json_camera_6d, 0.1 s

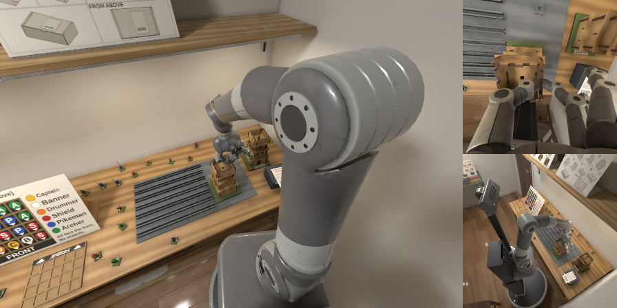R -6 27 750, 9 60 80, 90 -39 19, 0, tips 0 -11 175, 30 95 177, 0 11 177, -30 96 176. Base. Camera 1646, 0 -64 -77
{"arm": {"position": [-0.006, 0.027, 0.750], "rotation": [-0.419, -0.702, 0.576, 0.903, -0.387, 0.185], "gripper": 0.000, "thumb": [0.000, -0.011, 0.175], "index": [0.030, 0.095, 0.177], "middle": [0.000, 0.011, 0.177], "ring": [-0.030, 0.096, 0.176]}, "base": [0.000, 0.000, 0.000]}

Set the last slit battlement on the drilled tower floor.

{"arm": {"position": [-0.006, 0.030, 0.753], "rotation": [-0.419, -0.703, 0.575, 0.904, -0.386, 0.185], "gripper": 0.000, "thumb": [0.000, 0.001, 0.170], "index": [0.030, 0.095, 0.176], "middle": [0.000, -0.008, 0.168], "ring": [-0.030, 0.096, 0.176]}, "base": [0.000, 0.000, 0.000]}
